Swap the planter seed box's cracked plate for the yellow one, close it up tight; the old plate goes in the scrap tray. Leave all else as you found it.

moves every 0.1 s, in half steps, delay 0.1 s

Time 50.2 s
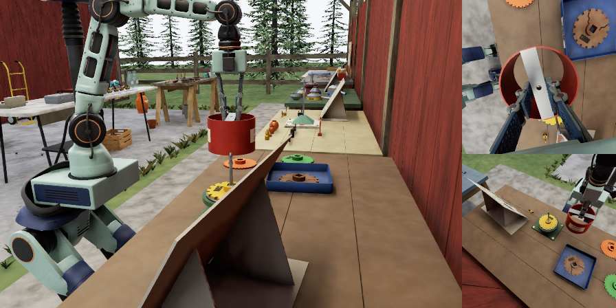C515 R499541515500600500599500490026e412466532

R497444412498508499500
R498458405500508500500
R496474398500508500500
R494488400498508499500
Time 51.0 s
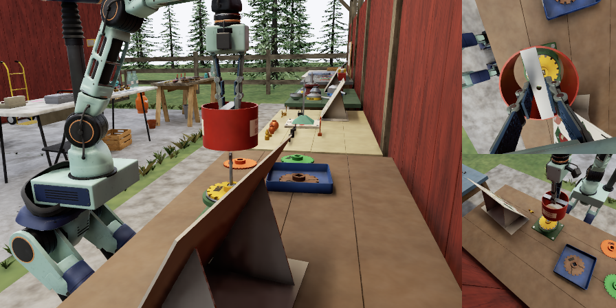C515 R498529477500600500598500479026e424471522

R499584484500506500500
R500576497500504500500
R499558502
R500538503
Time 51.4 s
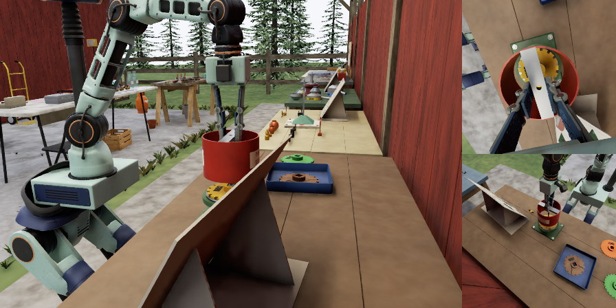C515 R498549469500600500596500473026e428472522

R499516502
hold
hold
R500496500
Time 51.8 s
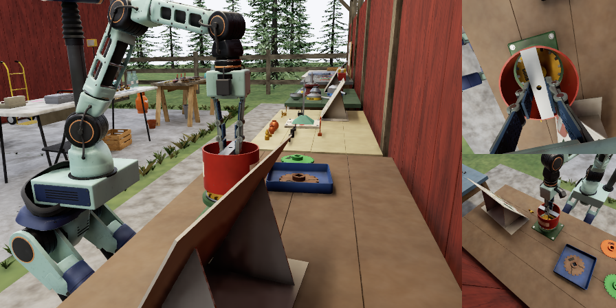C515 R498554470500600500596500473026e428472523

hold
R500502500
R500504500
R500508500
R500508500
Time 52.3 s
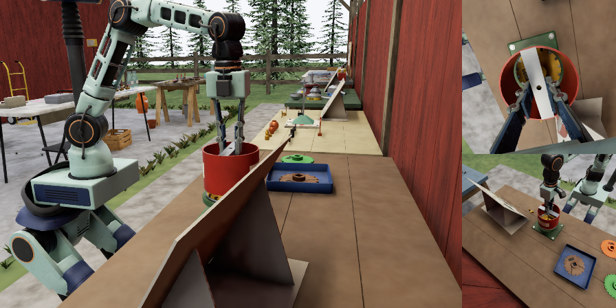C515 R498555470500600500596500473026e428472523

R499508502
R499508502
R500508500
R500508500
